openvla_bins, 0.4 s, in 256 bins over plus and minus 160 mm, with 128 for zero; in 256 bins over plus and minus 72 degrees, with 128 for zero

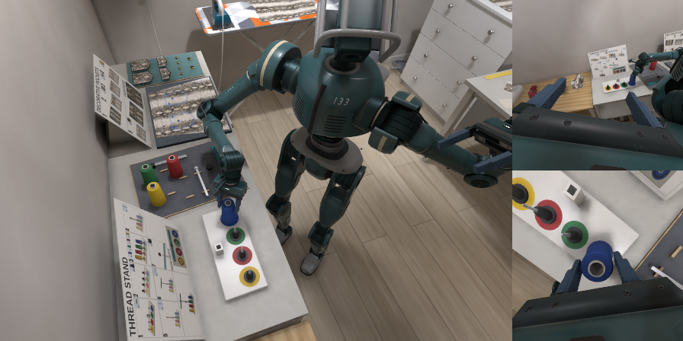R -101 132 1138, -10 78 61, -94 -29 21, 57. L 464 -35 709, -91 40 9, -13 -49 86, 110. Base. Camera 1080, 1 -62 -79

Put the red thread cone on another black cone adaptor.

128 127 127 128 128 128 151 128 128 128 128 128 128 255 128 128 128
